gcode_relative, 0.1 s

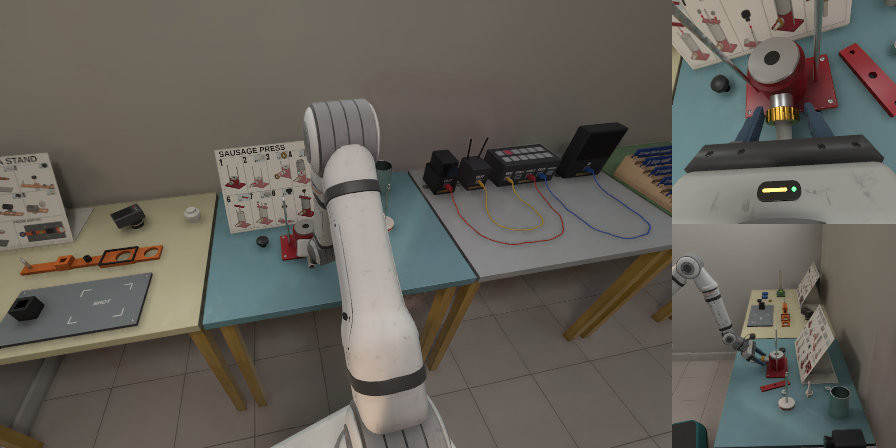R 637 -110 64, 71 -6 -70, -26 -95 -18, 58. Base. Camera -2 113 775, 66 -32 -67, -44 -90 0

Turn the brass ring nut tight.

G91 G1 X0.9 Y2.7 Z-7.6
